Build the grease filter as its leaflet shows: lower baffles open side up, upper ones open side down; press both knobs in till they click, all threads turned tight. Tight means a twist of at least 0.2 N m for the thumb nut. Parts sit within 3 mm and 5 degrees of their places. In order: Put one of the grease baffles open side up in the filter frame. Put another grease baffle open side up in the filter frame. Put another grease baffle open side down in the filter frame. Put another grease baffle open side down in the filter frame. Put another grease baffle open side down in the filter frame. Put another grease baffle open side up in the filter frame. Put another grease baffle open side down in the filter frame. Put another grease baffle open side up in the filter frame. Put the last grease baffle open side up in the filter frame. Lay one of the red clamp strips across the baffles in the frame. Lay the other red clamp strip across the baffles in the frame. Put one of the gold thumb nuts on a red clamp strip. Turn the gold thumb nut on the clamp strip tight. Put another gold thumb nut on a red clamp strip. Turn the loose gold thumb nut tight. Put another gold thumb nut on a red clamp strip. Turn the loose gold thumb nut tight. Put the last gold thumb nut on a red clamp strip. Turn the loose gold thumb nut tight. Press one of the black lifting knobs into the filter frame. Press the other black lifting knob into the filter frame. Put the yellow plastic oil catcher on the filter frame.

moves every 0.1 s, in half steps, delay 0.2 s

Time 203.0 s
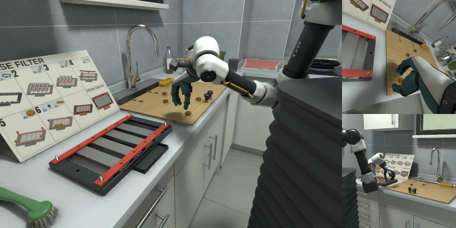C525 R512570421500600500448500586033t515523624i524571625m506570625r490540566l478539559e595559401

B501496484
hold
hold
hold
hold
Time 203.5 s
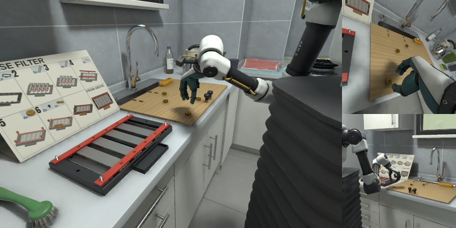C525 R519570431500600500456500590033t515522624i524571625m506570625r490540566l478539559e600559406

R498520500
R498542500
R498558498
R498556498
R500546498
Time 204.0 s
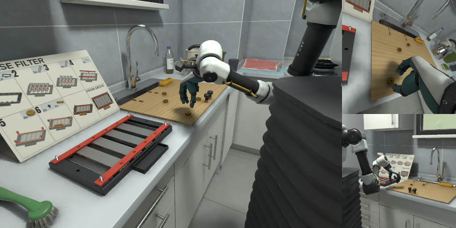C525 R518575431501600500455500590033t515522624i524571625m506570625r490540566l478539559e602559405

R500534498
R500516498500500502500
hold
R500498498
hold
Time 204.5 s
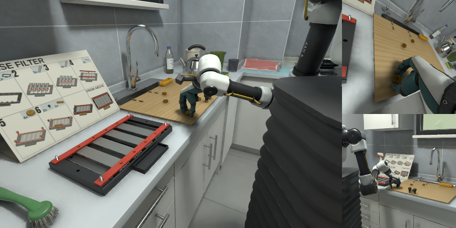C525 R518584431500600500455500590033t515522624i524571625m506570625r490540566l478539559e606560402

hold
Rt500512500i500488500m500488500
hold
Rt500504500i500496500m500498500
Rt501506498i499499499m500499498r500500499
Rt501513496i499497498m500496497r500500497l501500497
Rt501514495i499494497m500494497
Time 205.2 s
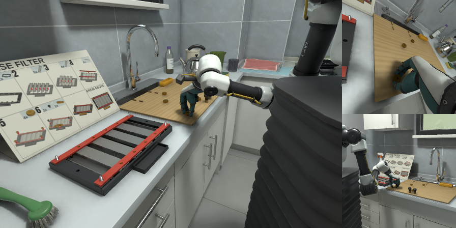C525 R518584431500600500455500590019t515529625i524563626m506563626r490540566l478539559e606560402

Rt501509497i499495498m500495498r500500497
Rt500509497i499493498m499494498r500500497l501501498
Rl501501498
Rt500510498r500500497l500500498
Ri499495499r500500497l500500498
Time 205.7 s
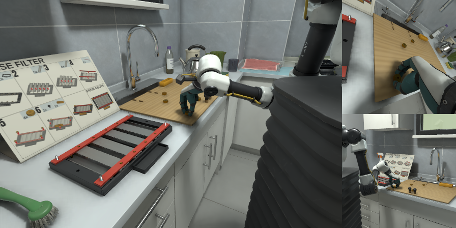C525 R518584431500600500455500590018t515531624i524564625m506563625r490540562l479540556e606560402

R500494498
R498476498t501511497r500501497l500501498
R498454498
R492430499500494500500
R486422496500486500500t500511497r500501499l500501499
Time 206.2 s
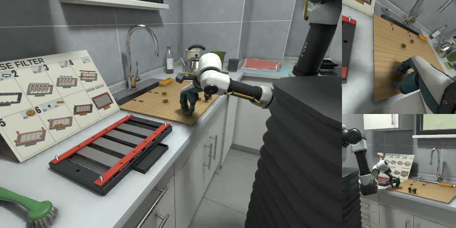C525 R518582431500600500455500590018t515531624i523563625m506563625r490541558l479540553e606560402

R474440496500474500500
R465472493500466498500
R458492494500460498500r499501499
R457498492500458500500
R457496492500456502500i499494498l500500499
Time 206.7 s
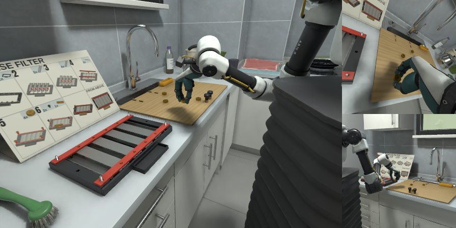C525 R513570430501600500440500580018t515531624i523564625m506563625r490542557l478542551e600558409

R459498492500456502500t500513496i499493498m500494498r500501500
R459496492500458500500t501515496i499492498m500493498
R457496492500458500500t501516495
R457496492500458502500i499492498m500492497
R456498494500458502500i499491497
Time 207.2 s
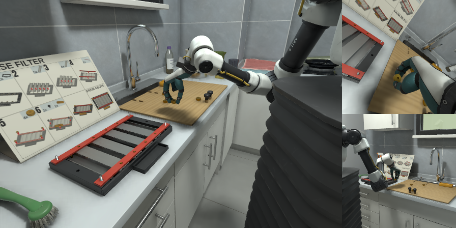C525 R503570429501600500416501554017t514531624i523563625m506563625r490543556l478542551e597555417

R459498492500458502500
R457496492500458500500
R459496492500458500500
R456496494500456500500
R458496494500456502500
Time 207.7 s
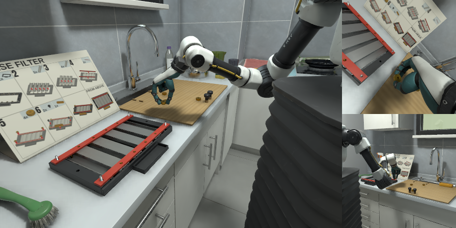C525 R492570428501600500402500522017t514531624i524563625m506563625r490543556l478542551e591551424

R459496492500458502500
R459496492500458502500
R459496492500458500500
R459496492500458500500
R459496492500458500500
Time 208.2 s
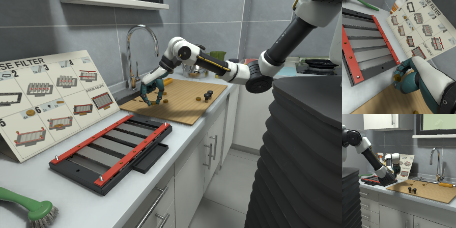C525 R482570427500600500401500486017t514531624i524563625m506563625r490543556l478542551e582548427

R459496492498458500500
R458496494500458502500
R459496492500458502500
R459496492500456500500
R459494492500456500500
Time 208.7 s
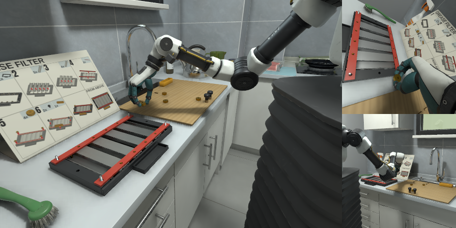C525 R472570426500600500412500453017t514531624i524563625m506563625r490543556l478542551e568544425

R458494494500458500500
R461496493500460502500
R462496495500462502500
R469496494502466502500
R478494495502474500500
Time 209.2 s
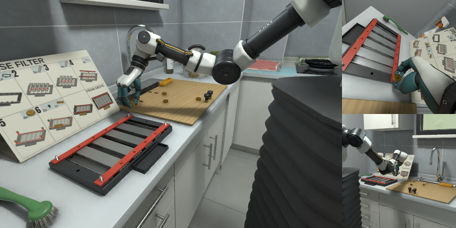C525 R462571425500600500433500426017t514531624i524563625m506563625r490543556l478542551e551536420

R491494495
R498494498t501511497i499494499m501494498
hold
Rm500494498
hold
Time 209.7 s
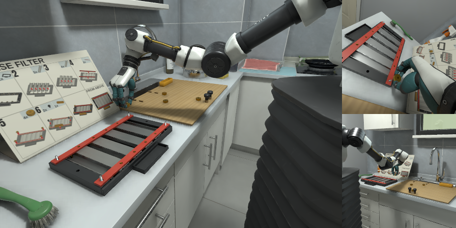C525 R457570424500600500445500417017t515531624i524563626m506563625r490543556l478542551e541529416

hold
hold
R504496499
hold
hold
hold
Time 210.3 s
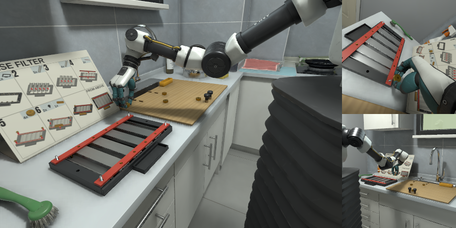C525 R457570424500600500445500417017t515531624i524563626m506563625r490543556l478542551e541529416

R505508497498498500500
R506520497
R506526497498500500500
R505522497
R502512498
hold
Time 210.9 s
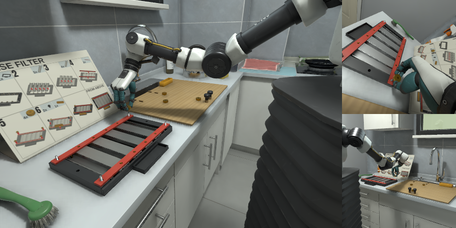C525 R458574424501600499445500416017t515531624i524563626m506563625r490543556l478542551e542530416

hold
hold
hold
R503504496
R503512496500500498500
R503516496
